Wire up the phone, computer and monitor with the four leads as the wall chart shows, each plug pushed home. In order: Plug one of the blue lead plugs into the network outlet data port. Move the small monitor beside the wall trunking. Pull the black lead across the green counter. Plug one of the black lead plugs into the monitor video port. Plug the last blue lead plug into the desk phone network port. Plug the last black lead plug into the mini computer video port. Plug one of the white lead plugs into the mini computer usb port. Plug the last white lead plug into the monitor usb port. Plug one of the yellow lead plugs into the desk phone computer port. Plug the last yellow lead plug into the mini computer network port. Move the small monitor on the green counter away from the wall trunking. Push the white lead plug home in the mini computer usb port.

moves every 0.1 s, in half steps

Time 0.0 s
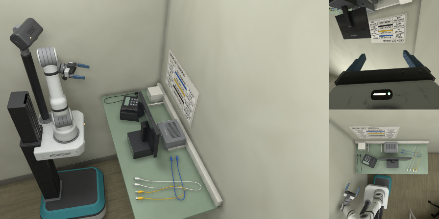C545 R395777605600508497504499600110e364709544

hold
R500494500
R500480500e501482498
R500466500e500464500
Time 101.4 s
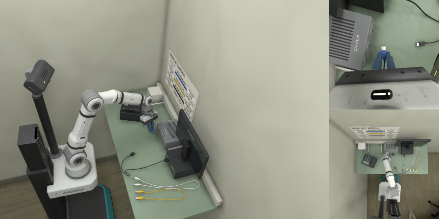C545 R508836542523594474424501435013e425747507

R458416555499486502500
R456424562500484500500
R452430567502484501500
R450438573502484501500
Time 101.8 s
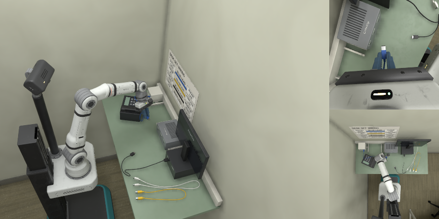C545 R499819555525594477432500427013e417745507

R448446577500484500500
R447450579500486500500
R447452581499486502500
R447452581499484502500
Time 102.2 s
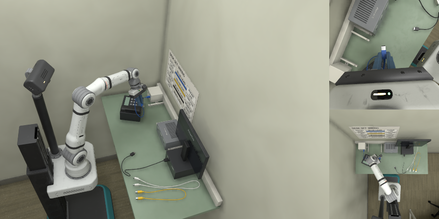C545 R487808573528594480441500419013e414745511

R444452582500484500500
R442454581502484501500
R440460580502484501500
R436474581500484500500
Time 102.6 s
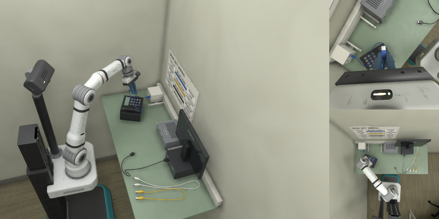C545 R474797591530594484451500413013e413747518

R430492581500484500500
R427510577500484500500
R425526570500484500500
R424538566502484501500
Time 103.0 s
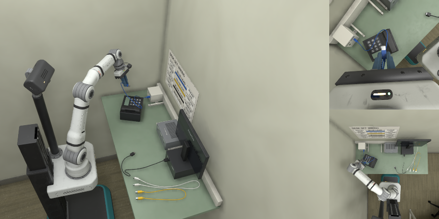C545 R458799608532594487462500407013e409750527

R423544563502484501500
R424548561500486500500
R425552560499486502500
R435566549501484503500
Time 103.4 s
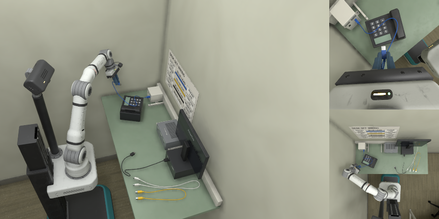C545 R441810621533594490473500404013e405753535

R447582534502484501500
R468594512502484501500
R489602494500484500500
R507602481500484500500
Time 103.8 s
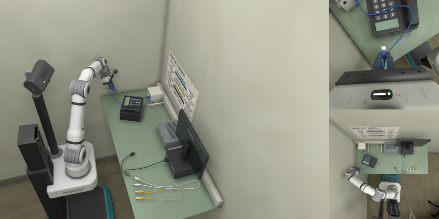C545 R434830625534594495485500401013e402755538

R515598476502484501500
R523578479501488503500
R529554485500494500500
R519530494
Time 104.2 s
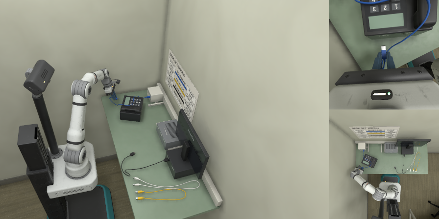C545 R438847621534594498493500400013e404755538

hold
hold
hold
R506512500
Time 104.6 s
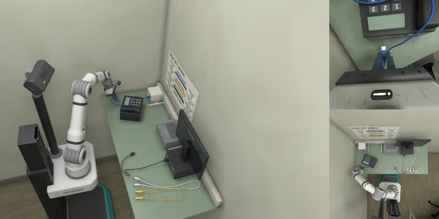C545 R439848620534594498494500400013e404755538

R513524500499500502500
R515528499
R513524499
R507514498
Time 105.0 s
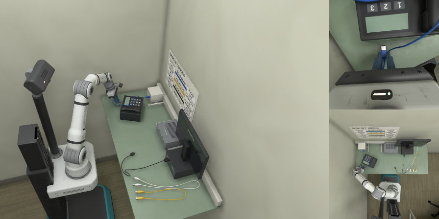C545 R442854620534594498494500400013e406756540

hold
hold
hold
R509498499500502500500
